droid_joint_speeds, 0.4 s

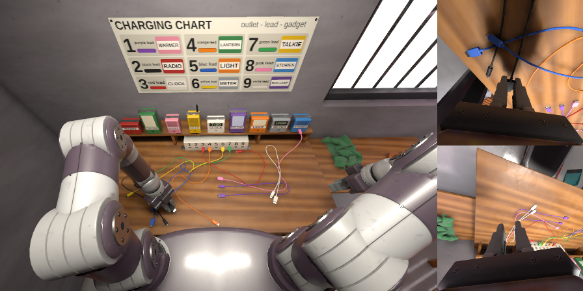R joints 57 -4 47 95 25 47 -103, 295 -418 1027, 24 21 -95, -47 88 7, 23. L joints 14 6 64 101 28 22 -165, 277 201 872, -13 -21 -97, 83 -56 1, 16. Torso joints 747. Base. Head 0 52. Camera 16 -1 1616, 61 0 -79, 0 -100 0

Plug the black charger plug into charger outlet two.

[0.00, 0.00, 0.00, 0.00, 0.00, 0.00, 0.00, 0.76, 0.04, -0.20, -0.20, 0.20, 0.19, 0.11, 0.53, 1.00, 0.000, 0.000, 0.000, 0.000, 0.00, 0.00]
